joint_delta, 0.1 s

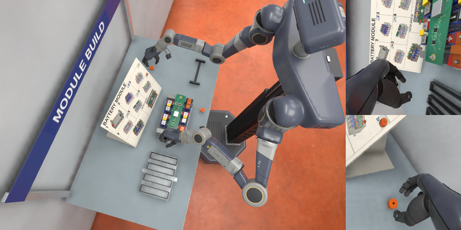R joints 22 32 -9 61 25 -61 -35, 608 -291 60, 0 0 -100, 96 28 0, 42, tips 15 18 125, 24 75 125, 6 75 125, -10 40 66, -22 39 60. L joints 74 67 -110 113 20 -47 6, 502 257 182, 43 42 -80, -70 71 0, 13, tips 16 -27 125, 15 -66 125, 6 -43 74, -10 -40 66, -21 -39 60. Torso joints 730. Base. Camera 510 481 1244, -4 -33 -94, -100 -3 5

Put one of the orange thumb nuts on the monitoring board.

R498496500490502516493499t500500500i500501500r500500500l500500500 L500500500500500500500501t500500500i500500500m500500500r500500500l500500500 B500500500
